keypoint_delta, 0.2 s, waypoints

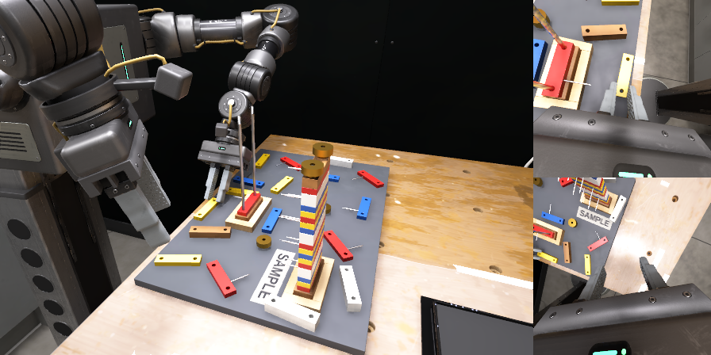R -124 218 313, 29 95 7, 24 0 -97, 60. L -121 403 656, -24 78 -58, -93 0 38, 19. Base. Camera 436, 0 48 88, 100 1 0

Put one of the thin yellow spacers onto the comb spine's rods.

R500500500 L500500500509501496491501504 B500500500
